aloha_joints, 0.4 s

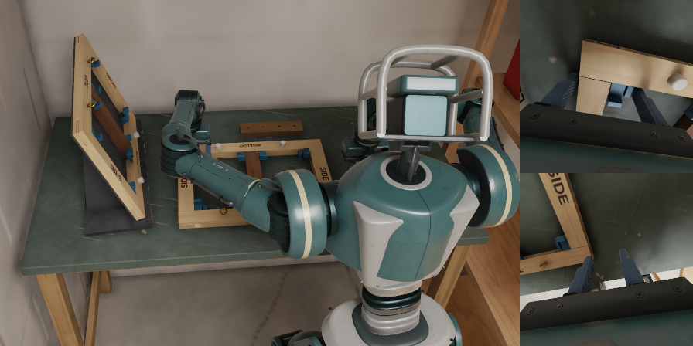R joints 87 27 -82 126 -88 97 105, 312 -56 117, 0 0 -100, -11 -99 0, 41. L joints 87 41 -101 58 -85 79 8, 583 358 17, -1 0 -100, -13 -99 0, 88. Torso joints 382. Base. Camera -717 509 1149, 71 -20 -67, -24 -97 4
[1.527, 0.721, -1.757, 1.005, -1.485, 1.378, 0.144, 0.80, 1.525, 0.475, -1.427, 2.191, -1.536, 1.695, 1.830, 0.37, 0.382, 0.000, 0.000, 0.000]

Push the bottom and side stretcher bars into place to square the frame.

[1.639, 0.801, -1.738, 1.183, -1.484, 1.485, 0.239, 0.44, 1.525, 0.474, -1.427, 2.192, -1.536, 1.695, 1.830, 0.37, 0.382, 0.000, 0.000, 0.000]
